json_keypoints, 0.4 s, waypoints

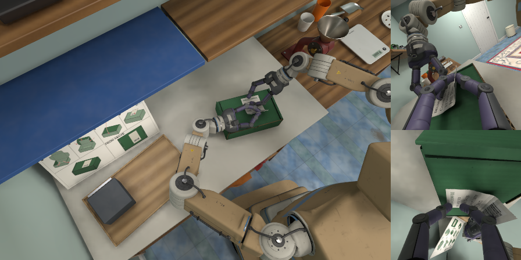R 537 85 938, 3 64 -77, -100 5 0, 13, tips 0 -15 146, 0 15 147. L 467 95 953, -2 -100 -5, -87 4 -49, 0, tips 0 5 145, 0 -6 146. Base. Camera 126 477 1874, 36 -13 -93, -34 -94 0
{"right": {"points": [533.7, 7.9, 1029.7, 553.6, 84.1, 937.6, 520.2, 85.6, 937.7], "thumb": [0.0, -15.1, 146.0], "index": [0.0, 14.9, 146.9]}, "left": {"points": [469.9, 214.5, 958.8, 458.4, 95.0, 948.5, 475.9, 94.2, 958.2], "thumb": [0.0, 4.8, 144.8], "index": [0.0, -5.8, 145.9]}, "base": [0.0, 0.0, 0.000]}

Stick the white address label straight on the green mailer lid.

{"right": {"points": [533.0, 7.1, 1019.3, 553.5, 83.3, 927.3, 519.3, 84.9, 927.4], "thumb": [0.0, -15.4, 146.1], "index": [0.0, 14.6, 147.1]}, "left": {"points": [469.3, 214.2, 959.2, 457.8, 94.8, 948.8, 475.4, 93.9, 958.6], "thumb": [0.0, -13.2, 134.3], "index": [0.0, 22.2, 128.4]}, "base": [0.0, 0.1, 0.000]}
